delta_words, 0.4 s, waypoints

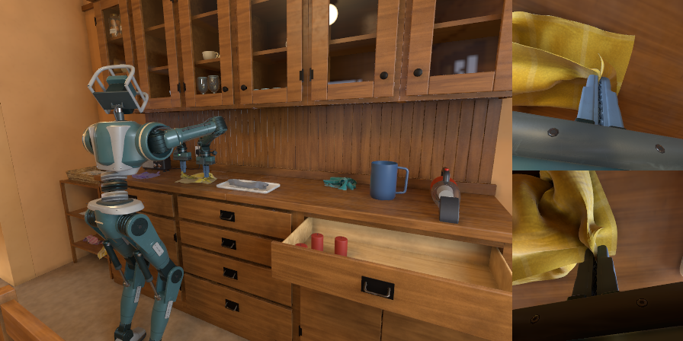R -322 366 1712, 0 100 0, 93 0 -38, 2. L -483 345 1784, 0 100 0, -92 0 39, 2. Base. Camera 599, -1 20 98, 100 3 0

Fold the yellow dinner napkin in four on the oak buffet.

R left 1 down 3 near 3 tipaway 0 close 2 L left 2 down 2 near 6 tipaway 0 close 2
